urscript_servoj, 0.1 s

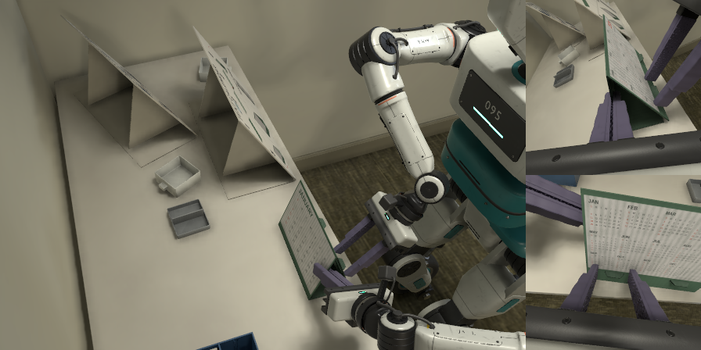R joints 108 -9 -120 102 -117 72 -56, 472 65 49, 64 -3 -77, -4 -100 0, 52. L joints 72 49 -86 82 -39 49 -99, 547 91 86, 12 -87 -48, -95 4 -31, 1. Torso joints 308. Camera 851 598 1033, -22 -63 -74, -94 33 0
servoj([1.8914, -0.1636, -2.1029, 1.7827, -2.0384, 1.2494, -0.9812]) # right
rq_move(152) # right
servoj([1.2640, 0.8505, -1.4937, 1.4254, -0.6847, 0.8548, -1.7322]) # left
rq_move(253) # left
set_torso([0.308])

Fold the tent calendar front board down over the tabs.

servoj([1.8804, -0.1596, -2.1180, 1.7464, -2.0477, 1.2367, -0.9999]) # right
servoj([1.2637, 0.8447, -1.4966, 1.4201, -0.6784, 0.8804, -1.7305]) # left
rq_move(255) # left
